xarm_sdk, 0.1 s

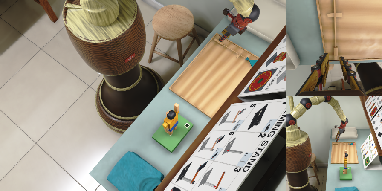R 377 472 83, -35 -9 -93, 23 -97 1, 32. Base. Camera 1010 -303 1541, -39 16 -91, 59 80 -12
arm.set_servo_cartesian([377.0, 472.1, 83.0, 179.6, 21.0, 13.3])
arm.set_gripper_position(205)
base.move(0.0, 0.0, 0.0)

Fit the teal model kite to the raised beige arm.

arm.set_servo_cartesian([378.1, 471.3, 77.9, 180.2, 20.5, 13.5])
base.move(0.1, 0.1, 0.0)
